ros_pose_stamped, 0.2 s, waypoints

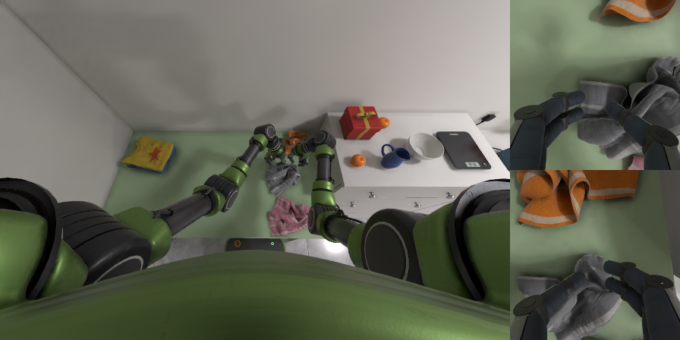R 547 -232 847, -1 1 -100, -27 -96 -1, 22, tips 0 -20 146, 12 19 147, -12 19 146. L 544 -107 847, 0 0 -100, -41 -91 0, 25, tips 0 22 146, 12 -20 146, -12 -21 147. Base. Head 0 64. Camera 96 -1 1683, 43 0 -90, 0 -100 0
right_pose: {position: {x: 0.5473, y: -0.2318, z: 0.8468}, orientation: {x: -0.991, y: 0.134, z: 0.004, w: 0.005}}
right_gripper: {position: 0.0218}
right_thumb: {thumb_x: 0.0000, thumb_y: -0.0200, thumb_z: 0.1455}
right_index: {index_x: 0.0115, index_y: 0.0188, index_z: 0.1466}
right_middle: {middle_x: -0.0115, middle_y: 0.0190, middle_z: 0.1465}
left_pose: {position: {x: 0.5435, y: -0.1068, z: 0.8474}, orientation: {x: 0.978, y: -0.210, z: 0.001, w: 0.000}}
left_gripper: {position: 0.0254}
left_thumb: {thumb_x: 0.0000, thumb_y: 0.0218, thumb_z: 0.1456}
left_index: {index_x: 0.0115, index_y: -0.0204, index_z: 0.1463}
left_middle: {middle_x: -0.0115, middle_y: -0.0209, middle_z: 0.1466}
base: {forward: 0.0000, left: 0.0000, turn_left: 0.000}
head: {pan: 0.002, tilt: 1.121}

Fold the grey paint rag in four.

right_pose: {position: {x: 0.5430, y: -0.2288, z: 0.8272}, orientation: {x: -0.991, y: 0.131, z: 0.000, w: 0.008}}
right_gripper: {position: 0.0215}
right_thumb: {thumb_x: 0.0000, thumb_y: -0.0200, thumb_z: 0.1458}
right_index: {index_x: 0.0115, index_y: 0.0192, index_z: 0.1467}
right_middle: {middle_x: -0.0115, middle_y: 0.0186, middle_z: 0.1466}
left_pose: {position: {x: 0.5445, y: -0.1065, z: 0.8268}, orientation: {x: 0.979, y: -0.205, z: 0.002, w: -0.004}}
left_gripper: {position: 0.0252}
left_thumb: {thumb_x: 0.0000, thumb_y: 0.0218, thumb_z: 0.1447}
left_index: {index_x: 0.0115, index_y: -0.0208, index_z: 0.1464}
left_middle: {middle_x: -0.0115, middle_y: -0.0209, middle_z: 0.1453}
base: {forward: 0.0000, left: 0.0005, turn_left: 0.000}
